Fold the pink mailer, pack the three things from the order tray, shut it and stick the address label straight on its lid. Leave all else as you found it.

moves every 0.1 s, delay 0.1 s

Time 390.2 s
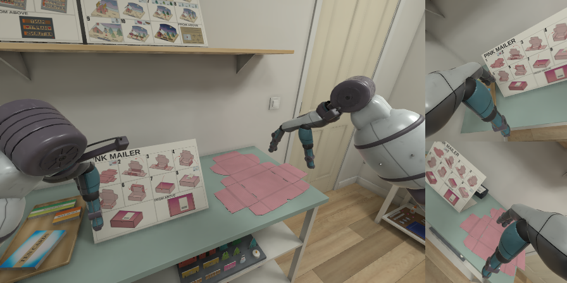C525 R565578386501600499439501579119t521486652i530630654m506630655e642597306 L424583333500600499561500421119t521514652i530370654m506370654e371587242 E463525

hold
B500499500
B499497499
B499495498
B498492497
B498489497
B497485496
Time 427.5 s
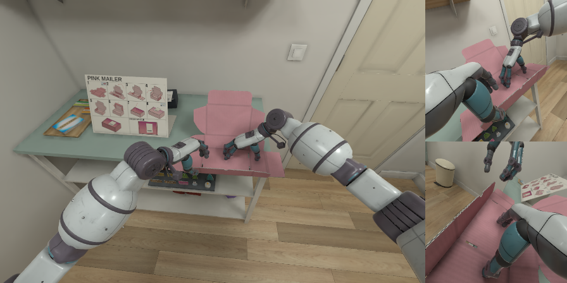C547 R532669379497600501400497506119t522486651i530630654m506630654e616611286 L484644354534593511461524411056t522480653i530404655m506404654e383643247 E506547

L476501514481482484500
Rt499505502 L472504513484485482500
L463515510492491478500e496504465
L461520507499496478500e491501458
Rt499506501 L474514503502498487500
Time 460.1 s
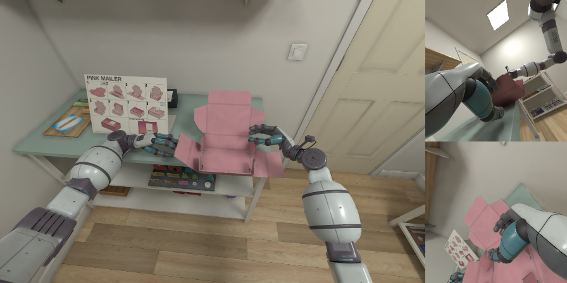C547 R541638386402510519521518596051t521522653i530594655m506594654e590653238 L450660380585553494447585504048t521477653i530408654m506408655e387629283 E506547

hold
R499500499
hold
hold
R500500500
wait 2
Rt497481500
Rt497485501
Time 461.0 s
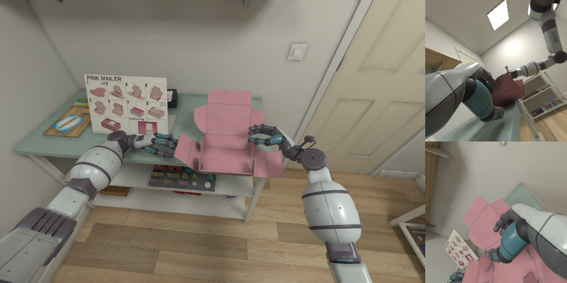C547 R541638385402510519521518596051t521522653i530594655m506594654e589653237 L450660380585553494447585504048t521477653i530408654m506408655e387629283 E506547

Rt496481500
Rt497482498
Rt497481497
Rt498482496
Rt498484495
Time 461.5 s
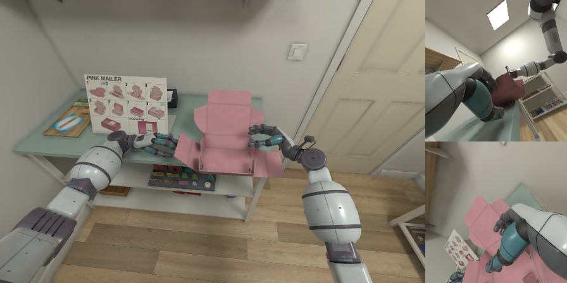C547 R541638385402510519521518596080t516493653i530594655m506594654e589653237 L450660380584553494447585504048t521477653i530408654m506408655e387629283 E506547

Rt498485494
Rt498487494
hold
hold
R500508500499500500500
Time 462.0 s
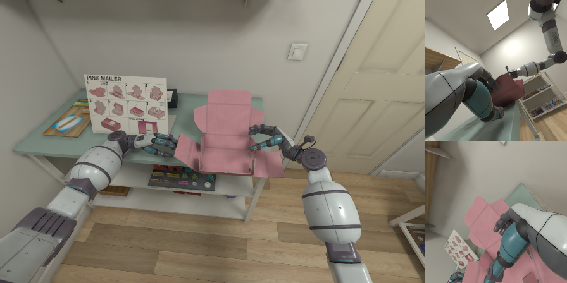C547 R541638385402510519521518596102t513471645i530594655m506594654e589653237 L450660380584553494447585504048t521477653i530408654m506408655e387629283 E506547

R500515500
R500519500498500501500
R500517500498500501500
R499512495498500500500
R497507490498500500500
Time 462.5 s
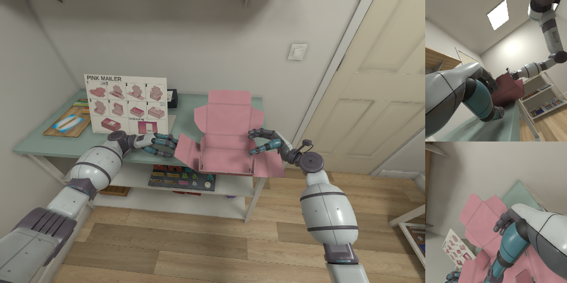C547 R541644385402510519520520596103t513470644i530594655m506594654e588654237 L450660380584553494447585504048t521477653i530408654m506408655e387629283 E506547

R497503487
R496504487498500500500
R496504487
R496505488 L502500500
R498504492 L512496499500500502500
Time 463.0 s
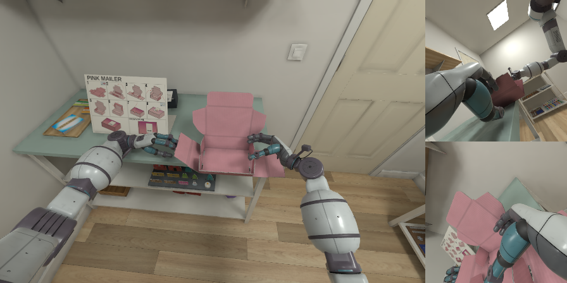C547 R539646380402510519521522595103t513470644i530594655m507593654e589655231 L450660380585553494447585504048t521477653i530408654m506408655e387629283 E506547

L523491498500500503500
R500502500 L529487498501500505500
L529485498501500506500
L528483498501500506500e494498498
L526484498500500506500e494497500
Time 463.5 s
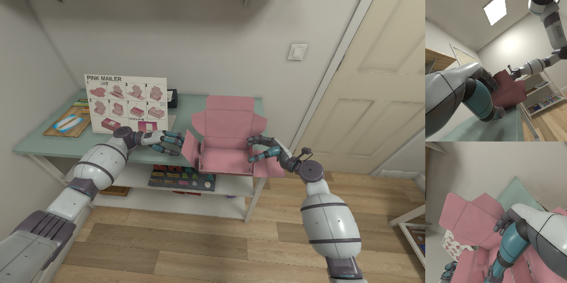C547 R539647378402510519521522595102t513470644i530594655m507593654e589655229 L461655379581559494441581505048t521477653i530408654m506408655e387630281 E506547

L516490499e496498500
R500503500 L506496500m500499499e499499499
R498506496
R496509491
R495512488
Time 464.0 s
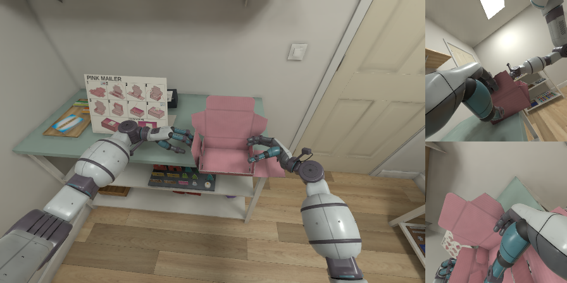C547 R538647377402510519521522595102t513470644i530594655m507592654e588655228 L468651378577563494437578505048t521477653i530408654m506408654e385629281 E506547

R496513489500500501500 Lm501499501
R497513493502500500500
R498513496504500499500
R498513497505500499500 Lm500499500
R498513498505500499500
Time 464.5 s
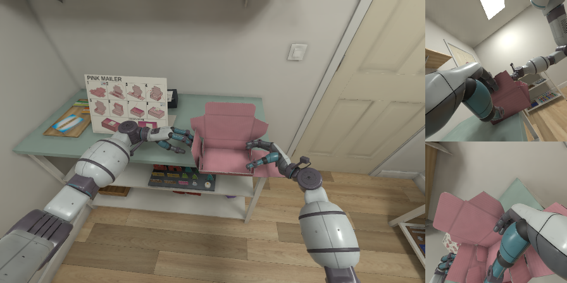C547 R537650373403511520522515597103t513470644i530594655m510595654e586657224 L468651379578563494437578504049t521477653i530408654m506407655e385629281 E506547

R498513498505499499500
R498513498504499500500
R499511499501500501500 Lm499500500
R499510499498500501500
hold
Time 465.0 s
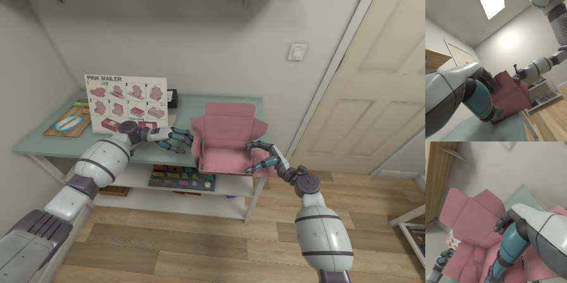C547 R537652372403510522522500598104t513470644i530594655m510595654e581658222 L468651379577563494437578505049t521477653i530408654m506407654e385629281 E506547

hold
R498510501497499501500t508518508i500497500
R497511501498499501500t508521509i500494500m496495500
R497511501499499501500t507521507i500494500m496492500
R496512501499499501500t502515503i500494500m496489500
